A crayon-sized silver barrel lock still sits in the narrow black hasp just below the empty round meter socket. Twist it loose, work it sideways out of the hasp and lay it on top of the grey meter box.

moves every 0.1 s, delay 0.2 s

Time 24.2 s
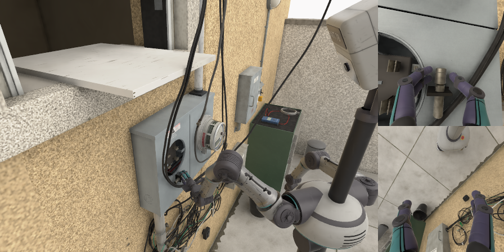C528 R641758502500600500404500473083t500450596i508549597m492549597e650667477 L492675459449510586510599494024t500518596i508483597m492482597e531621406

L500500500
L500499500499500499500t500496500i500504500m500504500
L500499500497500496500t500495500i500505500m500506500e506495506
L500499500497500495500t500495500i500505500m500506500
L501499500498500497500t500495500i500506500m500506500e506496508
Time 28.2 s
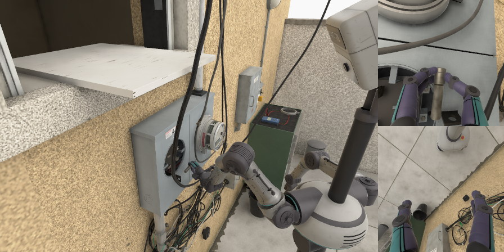C528 R641758502500600500404500473083t500450596i508549597m492549597e650667477 L502666466451517586517598490008t500509594i508490596m492489597e539614406

L497450476507499486500e556480509
L495448480504499488500e549489512
L493446485500499491500e538494509
L490446487497499492500e527498509
L487445489495499492500t500469472m500534472e515502515
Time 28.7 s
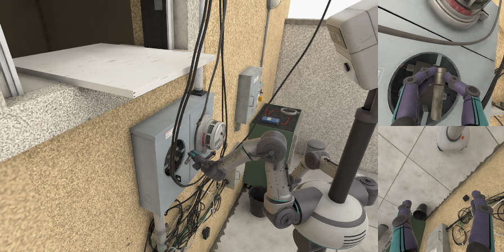C528 R641758502500600500404500473083t500450596i508549597m492549597e650667477 L502642455454523586539592497008t500509594i508490596m492489597e565602406

L487446492493499492500e504506520
L490456495493499494500e496506518
L494469497494499495500e492505512
L497483498e494503506
L499494499499500499500
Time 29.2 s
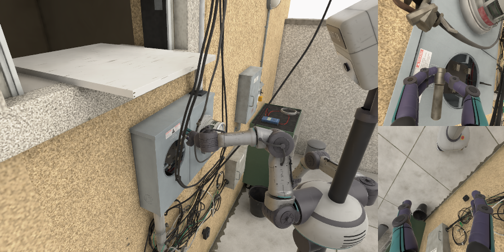C528 R641758502500600500404500473083t500450596i508549597m492549597e650667477 L497618450456536582549586489008t500509594i508490596m492489597e571603414

hold
hold
hold
R500498500 L500498499
R500493500e500493500 L500493499e500492500
R500484499e500485500 L500484499e500483500
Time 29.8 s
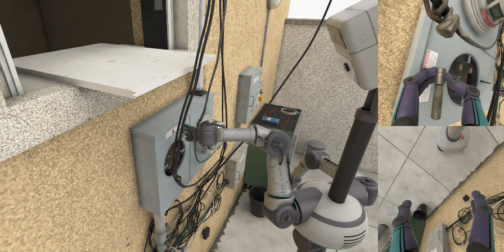C528 R641758502500600500404500473083t500450596i508549597m492549597e650666477 L496614450457540581552584486008t500509594i508490596m492489597e570604415

R500477499e500477500 L500477500t500469474m500534471e500478500
R500474500e500474500 L500474500e499478499
R500474500e500474500 L500474500e499479499
R500477500e500477500 L500477499e500479500
R501482500e500482500 L501482499t500468472e501479501
